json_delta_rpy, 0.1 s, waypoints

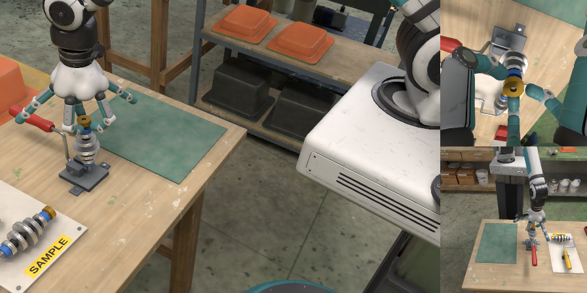R 588 273 152, 0 0 -100, -88 47 0, 33, tips 0 -25 132, 112 -36 130, 15 20 133, -14 20 133, -113 -36 129. Base. Camera 27 708 709, 37 -66 -65, -81 -57 12

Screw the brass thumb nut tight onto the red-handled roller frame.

{"arm": {"position": {"x": 0.2, "y": -0.3, "z": -0.1}, "rotation": {"roll": 0.0, "pitch": 0.0, "yaw": -0.3}, "thumb": {"thumb_x": 0.0, "thumb_y": 2.0, "thumb_z": 0.0}, "index": {"index_x": 0.3, "index_y": -0.1, "index_z": -0.3}, "middle": {"middle_x": -2.0, "middle_y": -1.5, "middle_z": 0.0}, "ring": {"ring_x": 1.0, "ring_y": -1.5, "ring_z": 0.0}, "little": {"little_x": 0.8, "little_y": 0.3, "little_z": 0.9}}, "base": {"forward": -0.8, "left": 0.0, "turn_left": 0.0}}
